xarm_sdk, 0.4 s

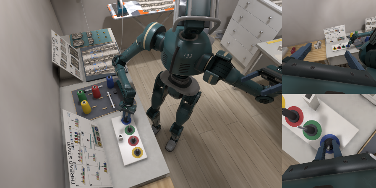R 424 -131 43, 33 11 -94, 32 -95 0, 23. L 172 386 550, 78 -54 -33, -63 -68 -38, 110. Base. Camera 830 314 1080, -48 -38 -79, -63 77 1
right.set_servo_cartesian([423.8, -130.9, 43.0, 179.8, -20.3, 18.4])
right.set_gripper_position(175)
left.set_servo_cartesian([171.9, 385.5, 549.5, -130.7, -59.9, -87.9])
left.set_gripper_position(850)
base.move(0.0, 0.0, 0.0)

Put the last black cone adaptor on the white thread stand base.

right.set_servo_cartesian([423.9, -130.9, 43.0, 179.8, -20.3, 18.5])
right.set_gripper_position(306)
left.set_servo_cartesian([171.9, 385.6, 549.6, -130.8, -59.9, -87.9])
base.move(-0.1, -0.1, 0.0)
